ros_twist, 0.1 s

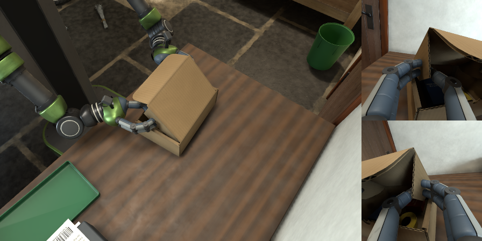R 529 -92 109, 97 26 4, 26 -96 -10, 0, tips 0 -9 145, 12 6 144, -12 7 146. L 529 116 109, 97 -26 4, -26 -96 9, 0, tips 0 8 145, 12 -7 144, -12 -8 145. Base. Camera 799 -376 745, -27 44 -86, 85 53 1

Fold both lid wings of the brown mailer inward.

right_twist: {linear: {x: 0.000, y: 0.000, z: 0.000}, angular: {x: 0.00, y: 0.00, z: 0.00}}
right_gripper: {position: 0.000}
right_thumb: {thumb_x: 0.000, thumb_y: 0.000, thumb_z: 0.000}
right_index: {index_x: 0.000, index_y: 0.009, index_z: 0.000}
right_middle: {middle_x: 0.000, middle_y: 0.000, middle_z: 0.000}
left_twist: {linear: {x: 0.001, y: 0.006, z: 0.005}, angular: {x: 0.10, y: 0.01, z: -0.05}}
left_gripper: {position: 0.000}
left_thumb: {thumb_x: 0.000, thumb_y: 0.080, thumb_z: 0.040}
left_index: {index_x: 0.000, index_y: -0.040, index_z: 0.010}
left_middle: {middle_x: 0.000, middle_y: -0.060, middle_z: 0.025}
cmd_vel: {linear: {x: 0.000, y: 0.000}, angular: {z: 0.00}}
